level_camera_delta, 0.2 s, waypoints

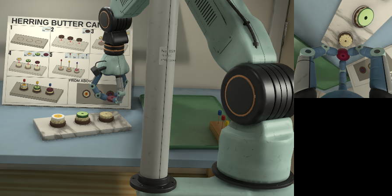R -71 526 1399, 1 100 1, -48 0 88, 28, tips 0 -23 132, 19 10 132, -19 10 132. Base. Camera 604, 2 34 94, 100 -7 0

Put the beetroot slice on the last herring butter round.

R485499492499501501485t500502499i498498498m503498498 B500500500
